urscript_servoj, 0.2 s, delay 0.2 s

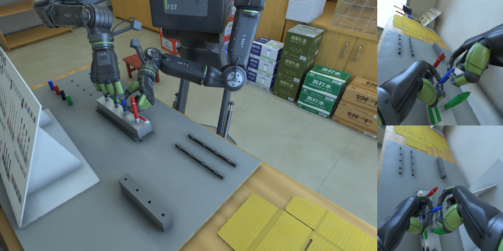R joints 73 43 -76 116 56 -70 47, 468 -85 941, -4 3 -100, 88 47 -2, 1, tips 16 34 106, 23 55 108, 7 44 63, -10 41 57, -22 41 52. L joints 25 0 -70 101 -47 -90 146, 469 -84 898, 78 -48 -39, -52 -85 0, 1, tips 17 -35 106, 19 -56 108, 7 -45 62, -11 -43 56, -22 -41 51. Torso joints 414. Base. Camera 981 314 1361, -71 -26 -66, -32 95 -3
servoj([1.2792, 0.7474, -1.3338, 2.0264, 0.9837, -1.2203, 0.8163]) # right
rq_move(254) # right
set_thumb([0.016, 0.034, 0.106]) # right
set_index([0.023, 0.055, 0.108]) # right
set_middle([0.007, 0.044, 0.063]) # right
set_ring([-0.010, 0.041, 0.057]) # right
set_little([-0.022, 0.041, 0.052]) # right
servoj([0.4281, -0.0060, -1.2157, 1.7553, -0.8158, -1.5668, 2.5539]) # left
rq_move(253) # left
set_thumb([0.017, -0.035, 0.106]) # left
set_index([0.019, -0.056, 0.108]) # left
set_middle([0.007, -0.045, 0.062]) # left
set_ring([-0.011, -0.043, 0.056]) # left
set_little([-0.022, -0.041, 0.051]) # left
set_torso([0.414])
set_base([0.000, 0.000, 0.0000])

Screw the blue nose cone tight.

servoj([1.2997, 0.5880, -1.3758, 2.0511, 0.7805, -1.6422, 1.4635]) # right
rq_move(255) # right
set_thumb([0.020, 0.043, 0.102]) # right
set_index([0.021, 0.045, 0.101]) # right
set_ring([-0.010, 0.042, 0.057]) # right
set_little([-0.021, 0.042, 0.051]) # right
servoj([0.4305, -0.0111, -1.2153, 1.7472, -0.8149, -1.5644, 2.5547]) # left
rq_move(254) # left
set_thumb([0.019, -0.047, 0.100]) # left
set_index([0.022, -0.044, 0.101]) # left
set_little([-0.021, -0.041, 0.052]) # left
set_base([0.000, 0.000, 0.0001])
